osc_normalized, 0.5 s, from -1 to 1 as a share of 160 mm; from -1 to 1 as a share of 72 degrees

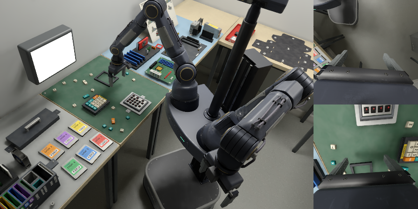R 333 -466 73, 0 0 -100, 83 55 0, 110. L 327 412 358, 0 0 -100, 0 100 0, 110. Base. Camera 708 623 1054, -37 -60 -71, -90 42 11

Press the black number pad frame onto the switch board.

[0.198, -0.567, -0.133, -0.002, -0.002, 0.012, -1.00, -0.001, -0.003, 0.001, 0.000, 0.000, 0.000, -1.00, 0.000, 0.000, 0.000]
